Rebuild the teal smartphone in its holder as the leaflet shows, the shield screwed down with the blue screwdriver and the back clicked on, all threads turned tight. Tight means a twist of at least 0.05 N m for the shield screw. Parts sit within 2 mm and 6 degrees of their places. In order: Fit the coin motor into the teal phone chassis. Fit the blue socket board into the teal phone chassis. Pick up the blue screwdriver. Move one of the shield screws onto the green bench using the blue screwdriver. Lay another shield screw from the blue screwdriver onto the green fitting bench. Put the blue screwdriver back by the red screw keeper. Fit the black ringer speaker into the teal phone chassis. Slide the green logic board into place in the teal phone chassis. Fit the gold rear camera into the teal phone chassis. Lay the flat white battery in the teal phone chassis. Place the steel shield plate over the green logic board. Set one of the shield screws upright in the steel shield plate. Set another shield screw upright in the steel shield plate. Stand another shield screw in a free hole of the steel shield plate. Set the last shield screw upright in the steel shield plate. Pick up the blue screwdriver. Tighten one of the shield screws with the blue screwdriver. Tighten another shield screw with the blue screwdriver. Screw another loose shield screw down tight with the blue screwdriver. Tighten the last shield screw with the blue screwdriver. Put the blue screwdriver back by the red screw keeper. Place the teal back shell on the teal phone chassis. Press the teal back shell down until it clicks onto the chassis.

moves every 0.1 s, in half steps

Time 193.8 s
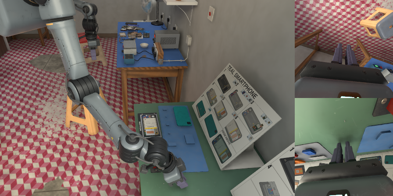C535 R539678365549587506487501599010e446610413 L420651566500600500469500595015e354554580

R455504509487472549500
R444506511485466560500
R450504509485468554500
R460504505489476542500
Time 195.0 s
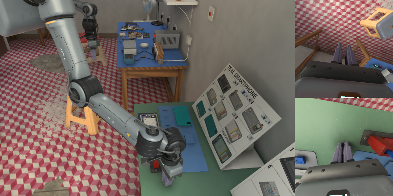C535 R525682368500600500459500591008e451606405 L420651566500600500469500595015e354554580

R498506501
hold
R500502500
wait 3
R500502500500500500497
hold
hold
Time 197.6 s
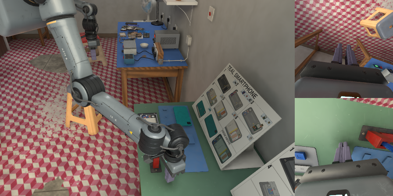C535 R527679369500600500459500591002e453606406 L420651566500600500469500595015e354554580

R502480499
R501458502
R499446511
R496448527501502497500
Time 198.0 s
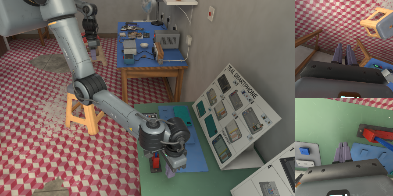C535 R527671370500600500459500591002e454607411 L420651566500600500469500595015e355554580

R491466554503508490500
R487486580506512485500
R484498596505514484500
R486500600504514482500
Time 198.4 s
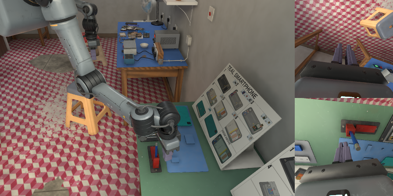C535 R525666386511599502466502594002e449612429 L420651566500600500469500595015e355554580

R486502600504514482500
R487502598507514483500
R487500598507512483500
R487498598504512482500
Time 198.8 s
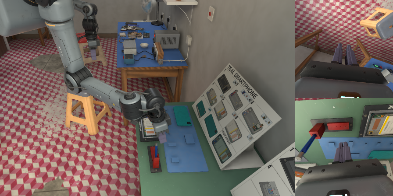C535 R522666408525597504476502597002e432615441 L420651566500600500469500595015e355554580

R486500596504512482500
R486500594507512483500
R489502586507512483500
R492506575505512484500e437484426
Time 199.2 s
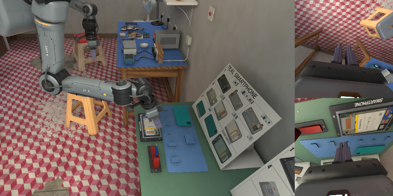C535 R519665429538593505486501599002e411613433 L420651566500600500469500595015e355554580

R492518549503508490500e467486427
R494530525e490492453
R499534511
R501532504
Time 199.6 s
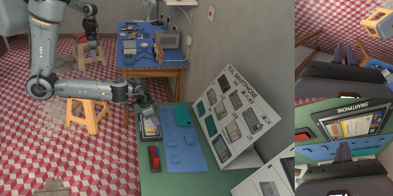C535 R518671436542591504490500600002e407611422 L420651566500600500469500595015e355554580

R500520500
hold
hold
hold
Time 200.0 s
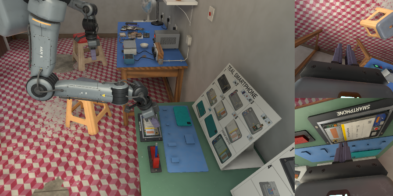C535 R518674436542591504490500599002e407611421 L420651566500600500469500595015e354554580

R497490499502500480500
R495478498503500461500e444468437
R488476496505500452500e443458420
R490476497506500449500e451460432
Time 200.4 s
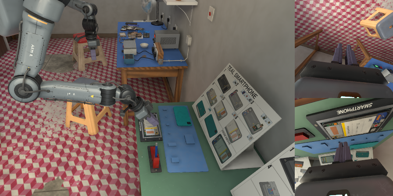C535 R517669436566575507490500599002e398605410 L420651565500600500469500595015e355554580

R494482500505500454500e464468457
R494488500505500458500e476478474
R496494499503500461500e487486481
R496498499504500463500
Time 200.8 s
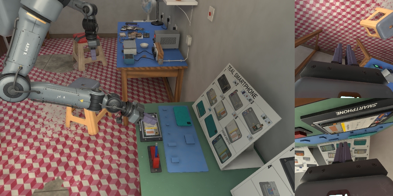C535 R515667436586551508490500599002e392600403 L420651566500600500469500595015e355554580

R498500501505500465500e502500499
R496502501505500465500e512504498
R497502499503500465500
R496502501502500470500
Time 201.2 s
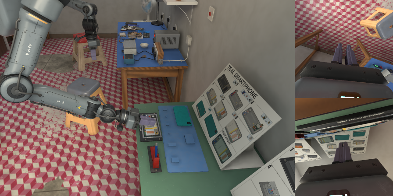C535 R515668435596527509490500600002e393601404 L420651566500600500469500595015e355554580

R496502501502500482500
R500502500
R501510497
R502520499
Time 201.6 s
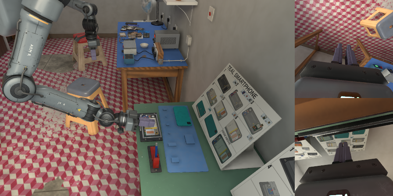C535 R514669435597522510490500600002e394602406 L420651566500600500469500595015e355554580

R501522502
R501522502
R500516500
R499510498
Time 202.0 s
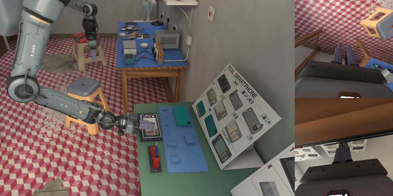C535 R514673436597521510490500600002e396604408 L420651566500600500469500595015e355554580

hold
R500502500
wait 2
R500504500
R500508500
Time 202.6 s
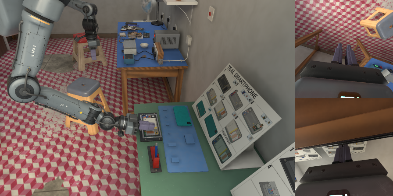C535 R514675436597522510490500600002e397604408 L420651566500600500469500595015e355554580

hold
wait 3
R500502500
hold
hold
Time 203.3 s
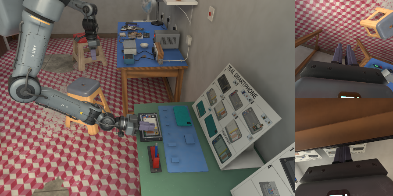C535 R514675436597522510490500600002e397605409 L420651566500600500469500595015e355554580

hold
R500502500
hold
hold
hold
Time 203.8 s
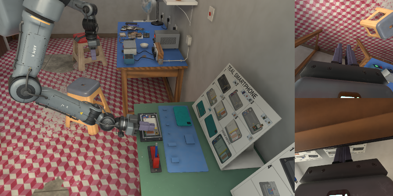C535 R514675436597522510490500600002e397605409 L420651566500600500469500595015e355554580

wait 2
R498500501
hold
R498500501
R496498501
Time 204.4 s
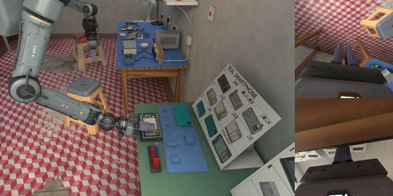C535 R514675436597522510490500600002e397605409 L420651566500600500469500595015e355554580

R494496500
hold
R499498498
R500498500
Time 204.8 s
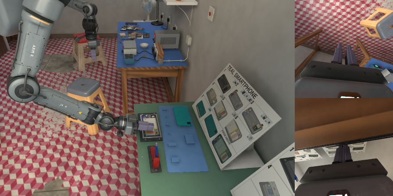C535 R513675435597522510490500600002e396604409 L420651566500600500469500595015e355554580

hold
hold
R500480500
R502464499
R504468499499500509500
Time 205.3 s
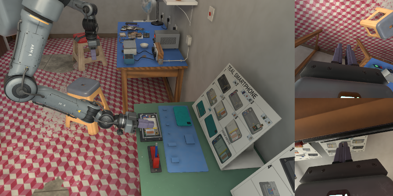C535 R513671436597522510490500600002e394603407 L420651566500600500469500595015e355554580

R507476502498500518500
R511484501498500524500
R513492502498500530500
R513496500496500533500
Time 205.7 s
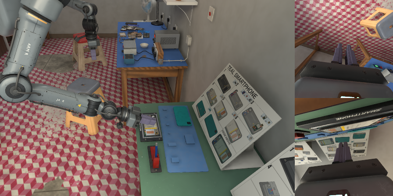C535 R515667436592539509490500600002e393600402 L420651566500600500469500595015e355554580

R513498502495500535500
R513502502495500535500
R515504501497500535500
R527512497497500535500
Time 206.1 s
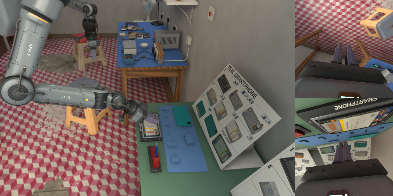C535 R518667436578562508490500600002e398601398 L420651566500600500469500595015e355554580

R539518495497500535500
R544524493497500535500
R546528493496500533500
R540528493495500529500
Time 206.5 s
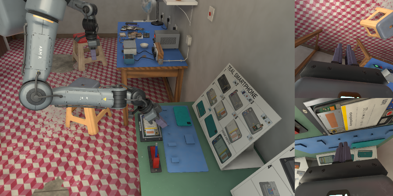C535 R528672435559580506490500600002e414605398 L420651566500600500469500595015e354554580

R530520496498500524500
R516510499499500515500e536508511
hold
R497502499
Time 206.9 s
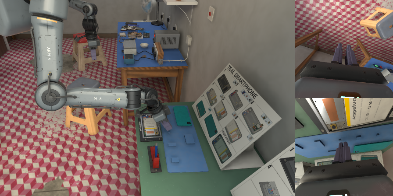C535 R532675434550587505490500600002e423607400 L420651566500600500469500595015e355554580

hold
hold
hold
R488492502
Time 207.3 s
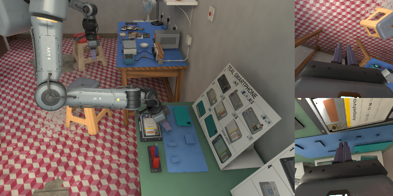C535 R532675434550587505490500600002e423607400 L420651566500600500469500595015e355554580

R472486503499500504500
R453492505499500509500
R446498508499500511500
R449502507499498509500
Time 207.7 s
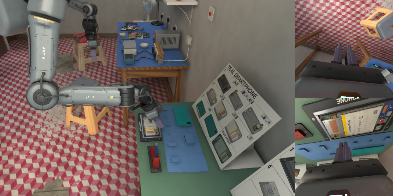C535 R521673435544590504490500600002e416607401 L420651566500600500469500595015e355554580

R463502504500498506500
R482500502
R496500501
hold
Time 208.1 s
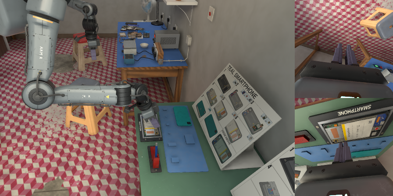C535 R518673436542590505490500599002e413606401 L420651566500600500469500595015e355554580

hold
hold
R498490501502500480500
R494478502504500463500
R486476496505500454500
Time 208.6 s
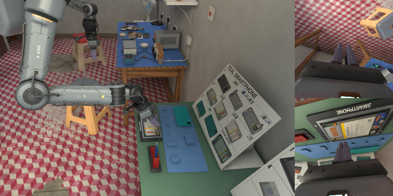C535 R517671436554584506489500599002e409602395 L420651566500600500469500595015e355554580

R491476499506500449500
R493482498505502452500
R495488498505502458500
R496494499504500463500
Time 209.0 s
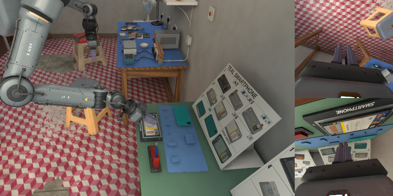C535 R516667436580560508490499599002e398598395 L420651566500600500469500595015e355554580

R497498499502500463500
R496502501502500463500
R496504501505500465500
R496504499505500466500
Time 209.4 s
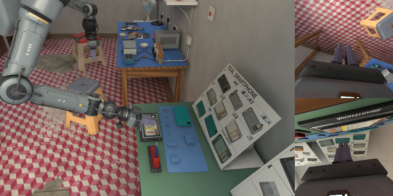C535 R515668436593536510490500599002e395600400 L420651566500600500469500595015e355554580

R497502499502500470500
R498500501502500480500
R499502503
R500510500
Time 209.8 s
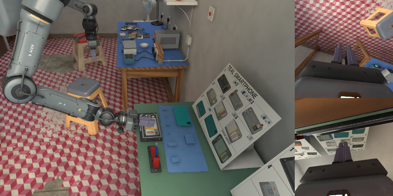C535 R514668436597521510490500599002e396602404 L420651566500600500469500595015e355554580

R500520500
R502522499
R502522499
R500516500
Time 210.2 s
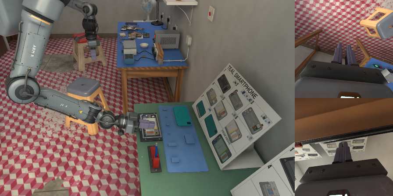C535 R514673436597521510490500599002e398604406 L420651566500600500469500595015e355554580

R500510500
hold
hold
R500500500
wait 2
R500502500
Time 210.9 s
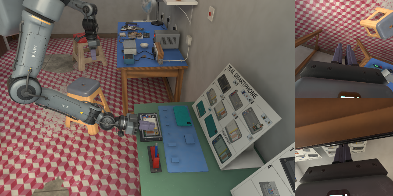C535 R514674435597521510490500599002e398604406 L420651566500600500469500595015e355554580

R499504498
R500504500
R500502500
hold
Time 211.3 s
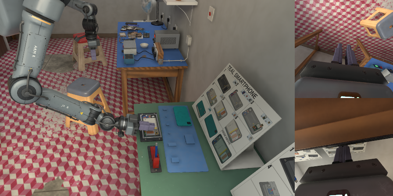C535 R514675435597521510490500599002e398604406 L420651566500600500469500595015e355554580

hold
hold
R500502500
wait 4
R500502500
